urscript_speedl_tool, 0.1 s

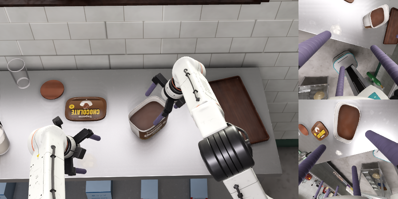R 52 1242 809, -34 94 8, 91 30 29, 116. L -206 1213 619, 24 90 36, 78 -40 49, 116. Camera 1463, 1 83 56, 100 -1 0

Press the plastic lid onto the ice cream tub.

speedl(in_tool([0.106, -0.143, 0.125, 0.26, 0.29, 0.53]), a=5) # right
rq_move(0) # right
speedl(in_tool([0.054, -0.066, 0.072, -0.43, 0.13, 0.21]), a=5) # left
rq_move(0) # left
